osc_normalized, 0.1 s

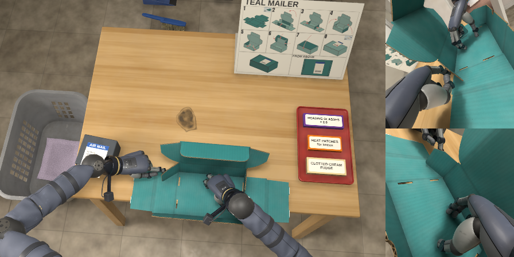R 439 -38 758, 1 0 -100, 84 54 1, 55, tips 15 12 125, 24 82 125, 6 82 125, -10 40 66, -22 39 59. L 494 195 774, 8 -24 -97, -30 92 -26, 0, tips 33 -78 94, 28 -109 122, 6 -40 64, -10 -37 59, -22 -38 55. Base. Camera 95 11 2124, 39 3 -92, 5 -100 -1

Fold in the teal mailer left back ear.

[0.000, 0.000, 0.000, 0.000, 0.000, 0.000, -0.11, 0.000, 0.000, 0.000, 0.000, 0.000, 0.000, 0.000, 0.000, 0.000, 0.000, 0.000, 0.000, 0.000, 0.000, 0.000, -0.044, -0.041, -0.002, 0.008, 0.007, 0.065, 1.00, 0.000, 0.000, 0.000, 0.000, 0.000, 0.000, 0.000, 0.000, 0.000, 0.000, 0.000, 0.000, 0.000, 0.000, 0.000, 0.000, 0.000, 0.000]
